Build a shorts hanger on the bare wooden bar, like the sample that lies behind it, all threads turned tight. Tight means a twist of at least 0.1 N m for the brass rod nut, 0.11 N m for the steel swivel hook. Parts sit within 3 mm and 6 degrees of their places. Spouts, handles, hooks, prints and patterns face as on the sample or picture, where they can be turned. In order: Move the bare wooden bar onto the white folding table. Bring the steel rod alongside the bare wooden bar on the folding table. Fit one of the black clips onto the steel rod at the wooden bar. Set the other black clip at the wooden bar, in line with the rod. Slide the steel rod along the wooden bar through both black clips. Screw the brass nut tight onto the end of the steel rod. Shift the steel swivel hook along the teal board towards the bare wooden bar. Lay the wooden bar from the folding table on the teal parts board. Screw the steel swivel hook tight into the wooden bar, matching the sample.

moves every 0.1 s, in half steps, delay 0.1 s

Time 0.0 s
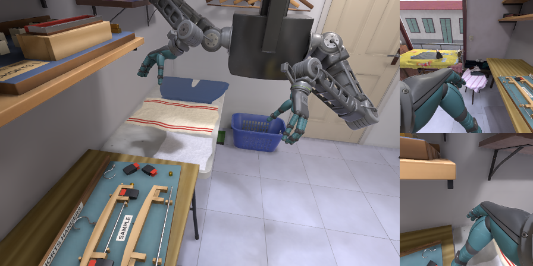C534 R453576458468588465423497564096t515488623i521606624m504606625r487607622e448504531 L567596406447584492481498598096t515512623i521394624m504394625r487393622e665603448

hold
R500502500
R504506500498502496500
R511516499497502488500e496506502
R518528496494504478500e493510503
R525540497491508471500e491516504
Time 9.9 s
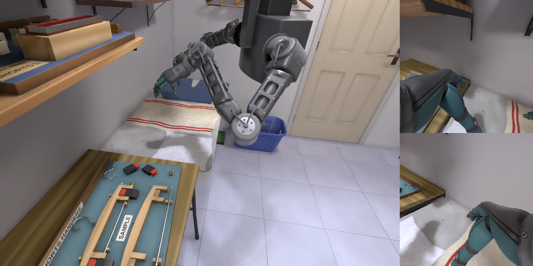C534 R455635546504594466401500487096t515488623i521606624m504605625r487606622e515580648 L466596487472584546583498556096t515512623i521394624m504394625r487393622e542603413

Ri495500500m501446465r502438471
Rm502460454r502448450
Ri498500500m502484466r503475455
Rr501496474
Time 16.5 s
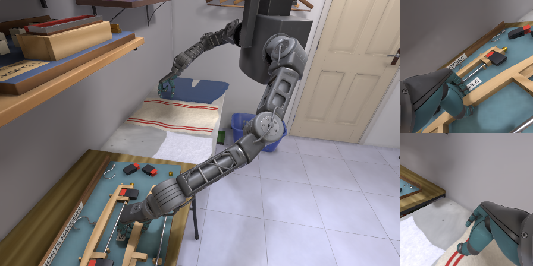C534 R455635546504594466401500487029t515517625i515577625m506544574r490540566e515580648 L455664355495600500599505489023t515473624i521435625m504434625r487436622e552594398

Li500515495
Li500516495r501504499
L500496500
L500492500
L500484500
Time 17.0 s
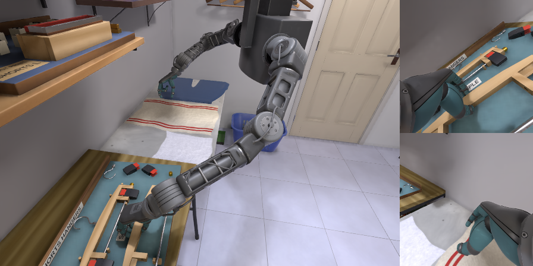C534 R455635546504594466401500487029t515517625i515577625m506544574r490540566e515580648 L455664355495600500599505489023t516473624i521435625m504435625r488436622e552594398

L500472500
L500464500
L499462498
L500468500
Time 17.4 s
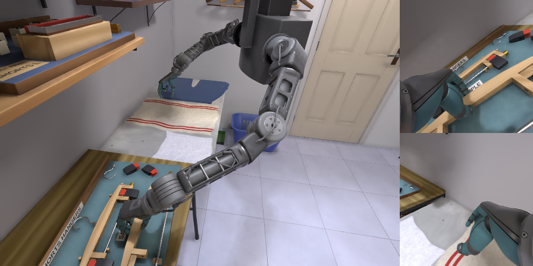C534 R455635546504594466401500487029t515517625i515577625m506544574r490540566e515580648 L455658355495600500599505489023t516473624i521435626m504435625r488436622e555592396

L500476500
L500486500
hold
hold
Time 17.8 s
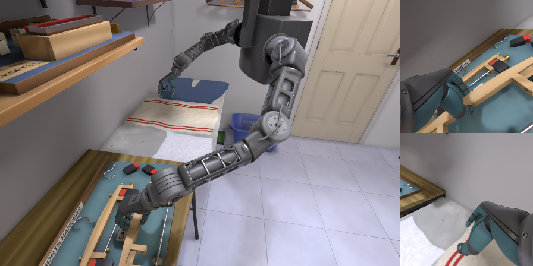C534 R455635546504594466401500487029t515517625i515577625m506544574r490540566e515580648 L455654355495600500599505489023t516473624i521435626m504435625r488436622e557591395

hold
L503496507501498502500
L506492519503494501500e530498489
L514486540504486498500
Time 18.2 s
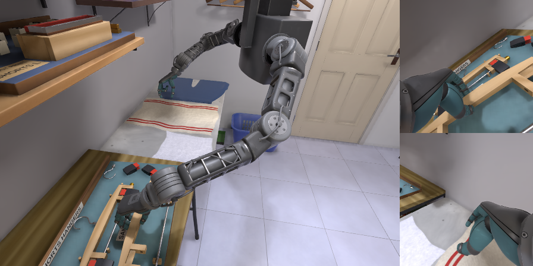C534 R454635546504594466401500487029t515517625i515577625m506544574r490540566e515580648 L455653356494600500599506490023t516473624i521435626m504435625r488436622e559591394

L519484562504478498500
L527484584504472498500
L533486601504466500500
L534490612504460500500t500475491
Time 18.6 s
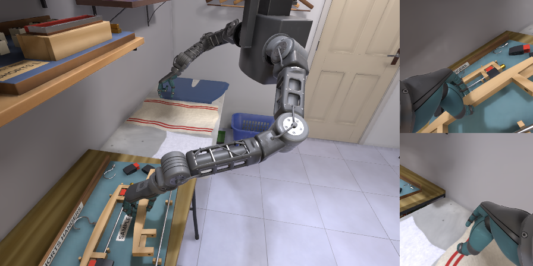C534 R455635546505594466401500487029t515517625i515577625m506544574r490540566e515580648 L460650369496600501600504507023t516473624i521435626m504435625r488436622e574589389

L533496615503456501500
L533498615503454501500
L534498614503454501500
L534498612503454501500
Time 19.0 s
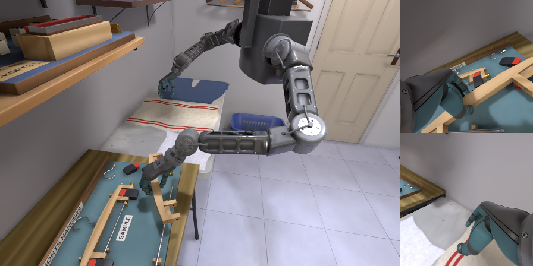C534 R455635546504594466401500487029t515517625i515577625m506544574r490540566e515580648 L467649392496600500593504537023t516473624i521435626m504435625r488436622e583592390

L534498612500454500500
L534500612500454500500
L534502612500454500500
L533508610500456500500
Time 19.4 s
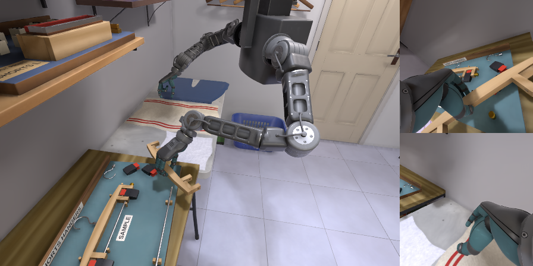C534 R455635546504594466401500487029t515517625i515577625m506544574r490540566e515580648 L475649415495600499576504564023t516473624i521435626m504435625r488436622e581604399

L532516609502456499500
L532526609502458499500e465564578
L531534607500458500500e466560584
L530540605500458500500e469556591
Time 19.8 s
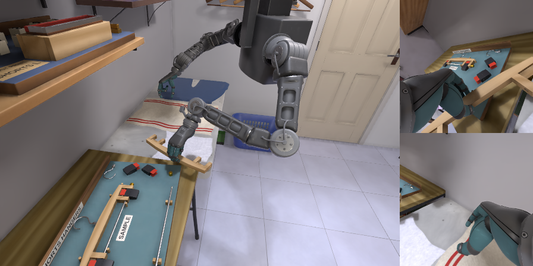C534 R455635546504594466401500487029t515517625i515577625m506544574r490540566e515580648 L481652434496600498556504583023t516473624i521435626m504435625r488436622e576615410

L531546602502460499500e475552595
L527554593502464499500e482542590
L523558580500468500500e489532582
L518556560500476500500e494522564
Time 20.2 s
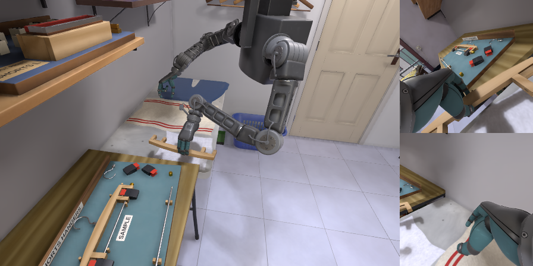C534 R455635546504594466401500487029t515517625i515577625m506544574r490540566e515580648 L487661455496600497531504595023t516473624i521435626m504435625r488436622e571625429

L513552543500484500500
L507542521
L502530505500496500500
L499514498
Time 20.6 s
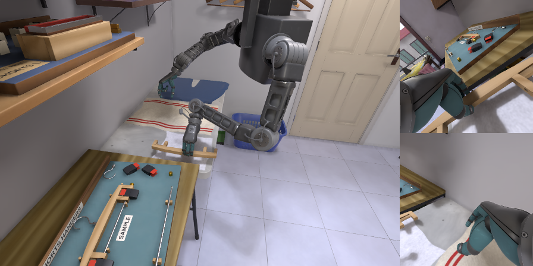C534 R455635546504594466401500487029t515517625i515577625m506544574r490540566e515580648 L490673464497600496518505598023t516473624i521435626m504435625r488436622e571629439

L499504498502500499500
hold
hold
L500508500
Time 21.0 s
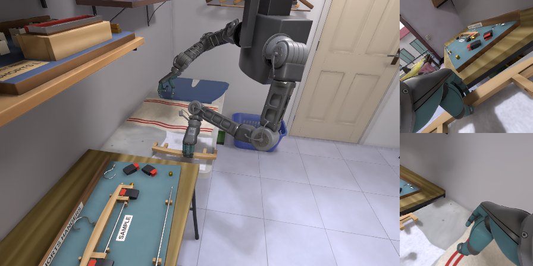C534 R455635546504594466401500487029t515517625i515577625m506544574r490540566e515580648 L490674464497600497518504598023t516473624i521435626m504435625r488436622e571629440

L498520501
L498530501499500498500
L498534501
L498532501
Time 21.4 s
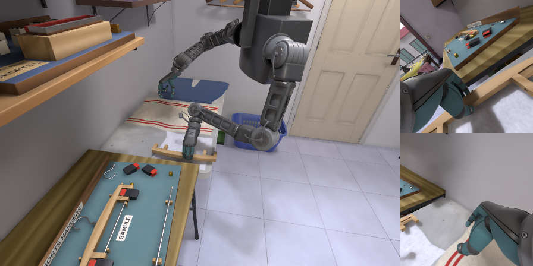C534 R455635546504594466401500487029t515517625i515577625m506544574r490540566e515580648 L490678464498600496518504598023t516473624i521435626m504435625r488436622e571629441

L500528500
L499520498
L499512498
hold
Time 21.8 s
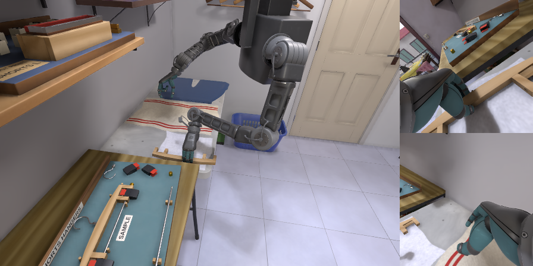C534 R455635546504594466401500487029t515517625i515577625m506544574r490540566e515580648 L490684464498600496518504598023t516473624i521435626m504435625r488436622e572630442

L500500500
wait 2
Lt500487497i499509498m500502500r500502499
Lt500501500i500501500m500501500r500501500
Lt500502500i500498500m500498500r500498500
L500502500t500504500i500496500m500496500r500496500
Lt500506500i500492500m500492500r500493500
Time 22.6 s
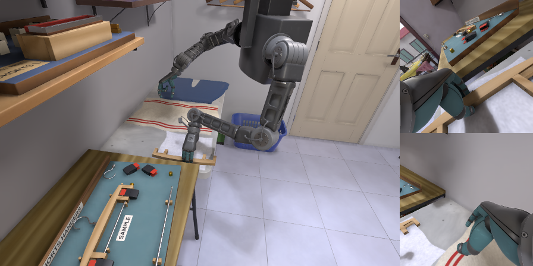C534 R455635546504594466401500487029t515517625i515577625m506544574r490540566e515580648 L490684464498600496518504598027t516476624i521433626m504433625r488435622e572630442

Lm500494500r500492500
Lt500502500i500497500
hold
hold
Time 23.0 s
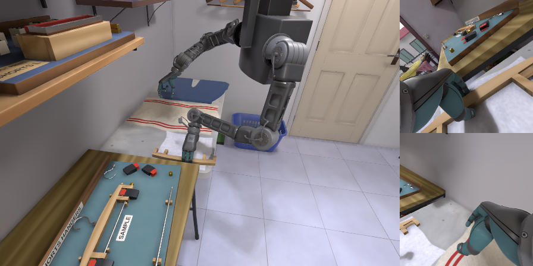C534 R455635546504594466401500487029t515517625i515577625m506544574r490540566e515580648 L490684464498600496518504598039t515480624i521426626m504427625r488427622e572630442

hold
L500498500
L500494500
L500484500499498498500
L499472498498496496500e488498497
L498458495498496496500e488496492
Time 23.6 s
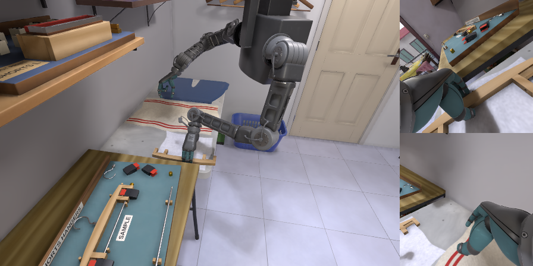C534 R455635546504594466401500487029t515517625i515577625m506544574r490540566e515580648 L490683464499600496517504598038t516480624i521427626m504427625r488426622e572630442

L497442484499496498500e489494485
L495430476e492494482
L494424472e506502504
L495434474e518510529
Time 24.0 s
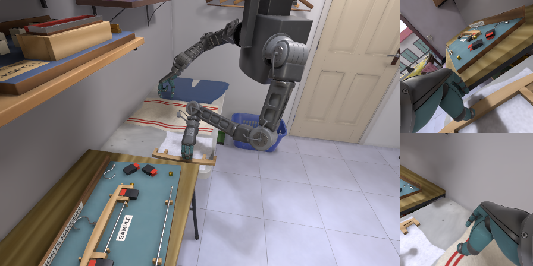C534 R455635546504594466401500487029t515517625i515577625m506544574r490540566e515580648 L489672461500600495515505599038t516480624i521427626m504427625r488426622e569629439

L499456483e519512537
L501476488e512508525
L499490494
hold
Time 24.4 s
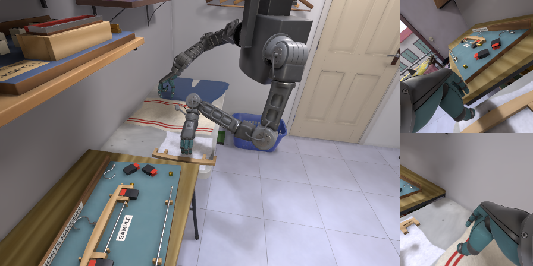C534 R455635546504594466401500487029t515517625i515577625m506544574r490540566e515580648 L489661457501600496515504599038t516480624i521427626m504427625r488426622e573631445

hold
hold
L500494496498502501500t499494500i500507499m500510500r500505500
L499488489497504499500
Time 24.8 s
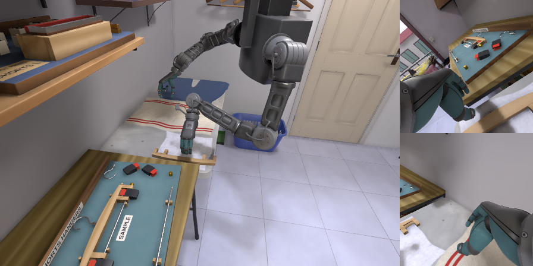C534 R455635546504594466401500487029t515517625i515577625m506544574r490540566e515580648 L489662457500600496515504599038t516480624i521427626m504427625r488426622e573631445

L497482475497512499500t500494500i500506500m500505500r500506500e512498488
L495480456497520499500t500495500i500504500m500503500r500506500e525498482
L494478430496530500500t500496500i500504500m500501500
L491478412496538500500t500495498i500503499m500503499
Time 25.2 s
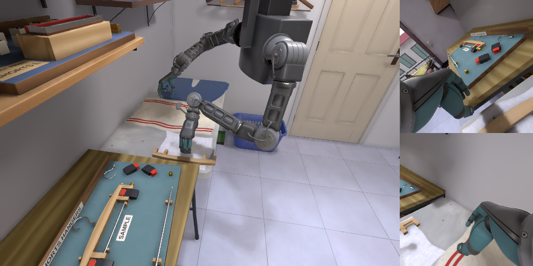C534 R455635546504594466401500487029t515517625i515577625m506544574r490540566e515580648 L488658450500600494525506597022t515472624i521435625m504436625r488434622e577630439

L488480398495544502500t500498500i500501500m500501500
L489484393495548502500t501494498i500503499m500502499
L490486392495548502500t501488497i500506498m500503499
L490484392495548502500t500502501i500498501m500499501e553434399
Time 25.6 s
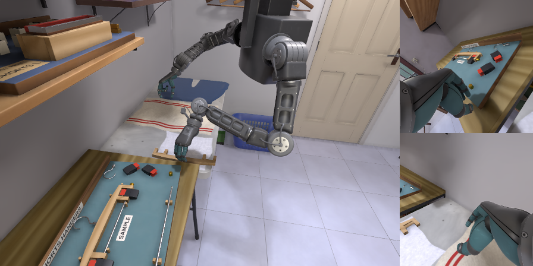C534 R455635546504594466401500487029t515517625i515577625m506544574r490540566e515580648 L485654429497599491554510584013t516466623i521439624m504438624r488436622e586622420

L490484392493548503500t499506502i500497501m500498501e554422401
L490486390494548505500e550414407
L490490390495548504500
L488490391495548504500
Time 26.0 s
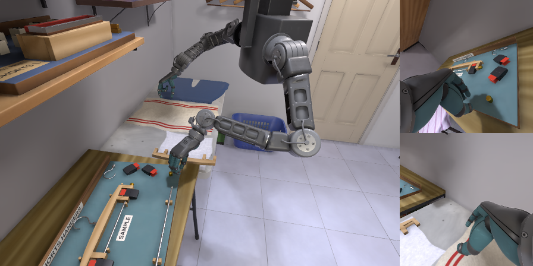C534 R455635546504594466401500487029t515517625i515577625m506544574r490540566e515580648 L483651410491599488576514564017t515469624i521437625m504437625r488436622e594610405

L488492391496548506500
L489494393498548505500
L490496401498546505500
L490498410498542505500
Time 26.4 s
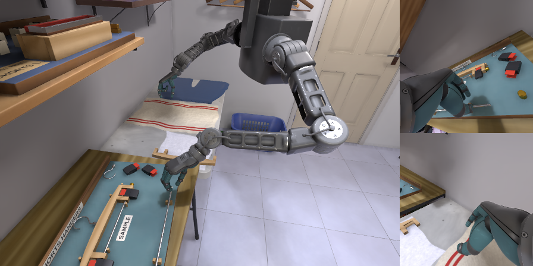C534 R455635546504594466401500487029t515517625i515577625m506544574r490540566e515580648 L481650388485598490592518534018t515470624i521437625m504437625r488436622e600589391

L491500423501534506500
L495498436500526504500
L496498449500520504500
L498500457499518503500
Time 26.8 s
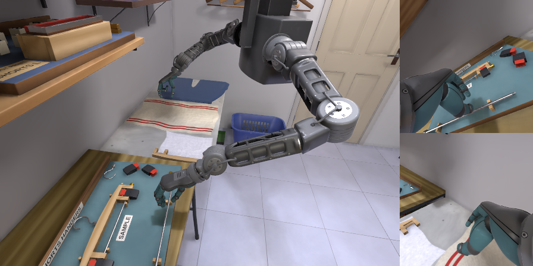C534 R455635546504594466401500487029t515517625i515577625m506544574r490540566e515580648 L479649371479598494597521510018t515470624i521437625m504437625r488436622e595573383

L496502458499518503500
L493504455499520503500e490544511
L490512445499526503500e481584526
L493522437499530503500e463596534
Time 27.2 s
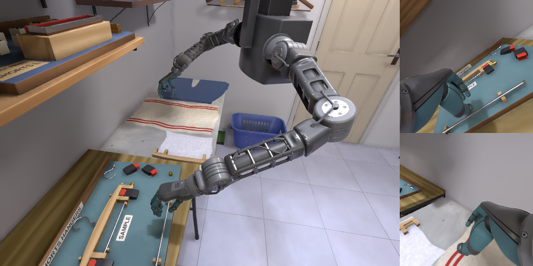C534 R455635545504594466401500487029t515517625i515577625m506544574r490540566e515580648 L478649362476597496597524497018t515470624i521437625m504437625r488436622e593574383

L495530445500526504500
L495532460497518503500
L497530479498510501500
L499524494
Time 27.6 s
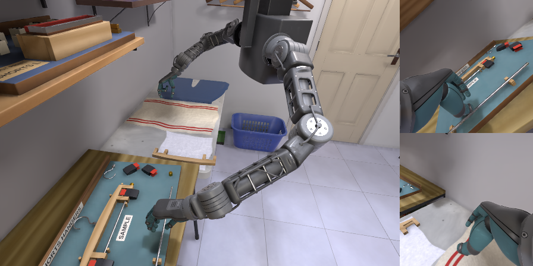C534 R455635546504594466401500487029t515517625i515577625m506544574r490540566e515580648 L476655351473596500594526479018t515470624i521437625m504437625r488436622e582591390

L500514500
hold
hold
hold
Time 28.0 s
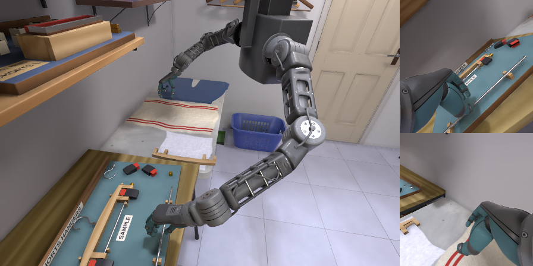C534 R455635546504594466401500487029t515517625i515577625m506544574r490540566e515580648 L476658351473596501594526479018t515470624i521437625m504437625r488436622e582592391

L500504500
L499506498
L499512498
L500516500
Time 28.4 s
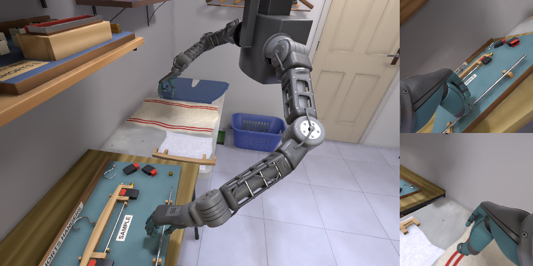C534 R455635546504594466401500487029t515517625i515577625m506544574r490540566e515580648 L476659350474596500594526479018t515470624i521437625m504437625r488436622e581593391

L500520500
L499520498
L499514498
L500508500500502500500
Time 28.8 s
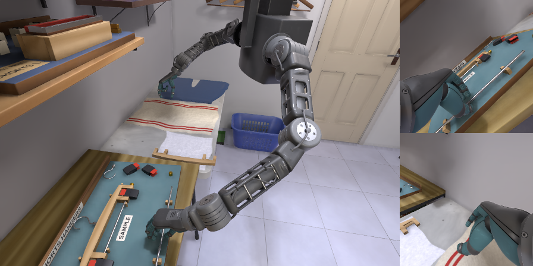C534 R455635546504594466401500487029t515517625i515577625m506544574r490540566e515580648 L476663350474596501594526479018t515470624i521437625m504437625r488436622e579595392

L502504499
hold
hold
Lt500495500i500504500m500505500r500506500
hold
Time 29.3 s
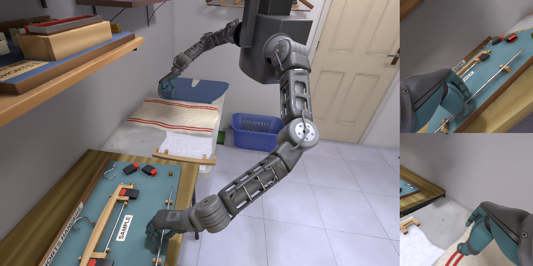C534 R455635546504594466401500487029t515517625i515577625m506544574r490540566e515580648 L476663350474596501594526478016t515469624i521438625m504438625r488437622e578595393

Lt500495500i500504500m500505500r500506500
Lt500495500i500504500m500505500r500506500
Lt500496500i500504500m500505500r500506500
Lt500495500i500504500m500505500r500506500
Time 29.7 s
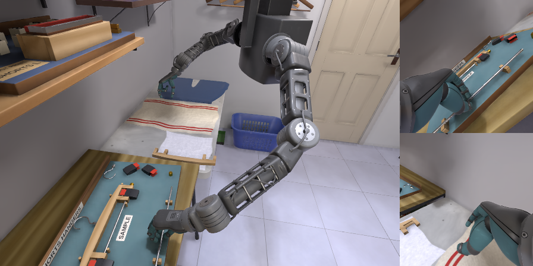C534 R455635546504594466401500487029t515517625i515577625m506544574r490540566e515580648 L476663350474596501594526478004t515463625i521443625m504445625r488446622e578595393

Lt500498500i500501500m500501500
Lt501494498i500502499m500501499
Lt501492497i500503499
Lt500491497i500505499m501503499r500502499
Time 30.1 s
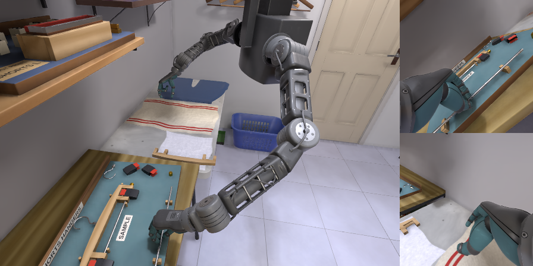C534 R455635546504594466401500487029t515517625i515577625m506544574r490540566e515580648 L476663350474596501594526478002t515462625i521443625m504446625r488449622e579595393

hold
Li499506498
hold
hold
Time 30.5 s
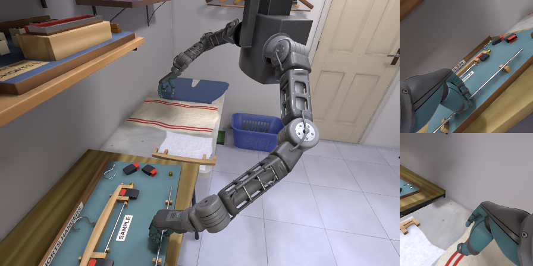C534 R455635546504594466401500487029t515517625i515577625m506544574r490540566e515580648 L476663350474596501594526478001t515462625i521444626m505446626r487449622e578595393

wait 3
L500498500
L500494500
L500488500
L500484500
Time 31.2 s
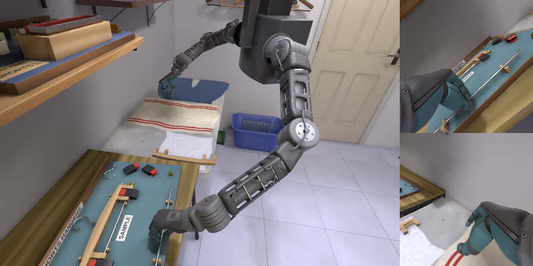C534 R455635546504594466401500487029t515517625i515577625m506544574r490540566e515580648 L476663351474596501594526478001t515462625i521444625m505446626r487449622e579595392

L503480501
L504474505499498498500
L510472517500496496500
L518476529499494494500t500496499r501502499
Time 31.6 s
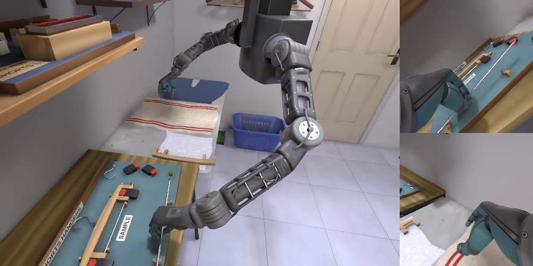C534 R455635546504594466401500487029t515517625i515577625m506544574r490540566e515580648 L477658351474597500594525478000t515458624i520446625m505448625r487450622e583592390

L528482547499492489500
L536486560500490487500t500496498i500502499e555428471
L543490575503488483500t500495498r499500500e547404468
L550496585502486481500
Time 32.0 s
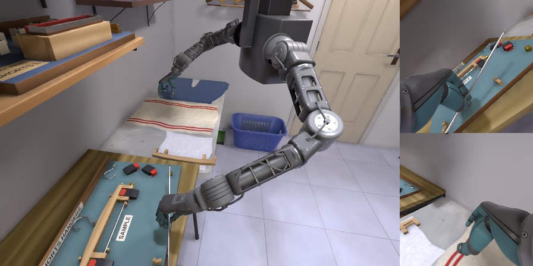C534 R455635546504594466401500487029t515517625i515577625m506544574r490540566e515580648 L482655359481598498597518483000t515458624i520446625m505448625r488451621e592583386

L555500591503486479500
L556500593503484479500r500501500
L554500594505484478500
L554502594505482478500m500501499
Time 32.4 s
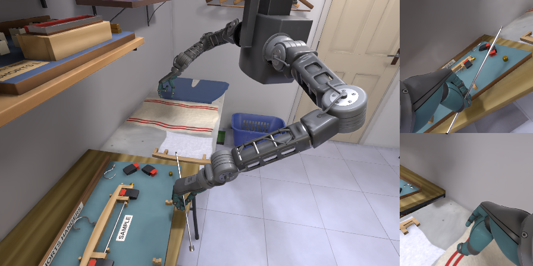C534 R455635546504594466401500487029t515517625i515577625m506544574r490540566e515580648 L493655377495600498600504493000t515457623i521446625m505448625r487450621e597562381

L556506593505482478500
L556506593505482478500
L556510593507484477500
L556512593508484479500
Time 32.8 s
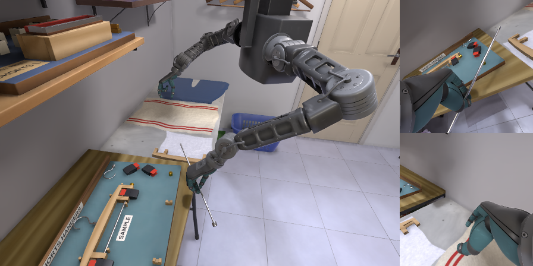C534 R455635546504594466401500487029t515517625i515577625m506544574r490540566e515580648 L505656396511599501599489505000t515457623i521446625m505448624r487451621e597553381

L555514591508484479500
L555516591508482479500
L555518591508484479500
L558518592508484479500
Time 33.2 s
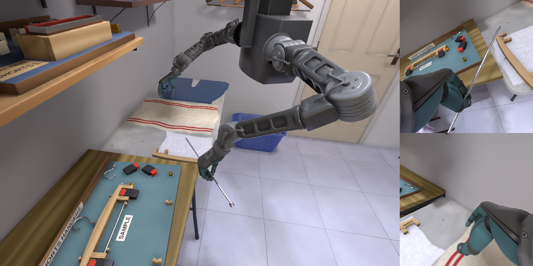C534 R455635546504594466401500487029t515517625i515577625m506544574r490540566e515580648 L519659418527596510594472517000t515457623i521446625m505448624r487451621e597558381

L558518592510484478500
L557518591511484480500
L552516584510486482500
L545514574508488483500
